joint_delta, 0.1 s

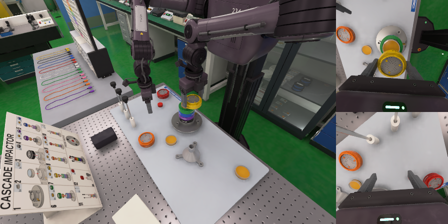R joints 106 24 -127 96 -59 11 6, 490 -126 103, 0 0 -100, -43 -90 0, 89. L joints 112 24 -110 122 -71 11 95, 361 58 185, 0 0 -100, -100 3 0, 77. Torso joints 762. Base. Camera 728 465 652, -36 -62 -70, -82 56 -7

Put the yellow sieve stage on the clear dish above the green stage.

R500500500501500500500500 L488443520457497508519490 B500500500
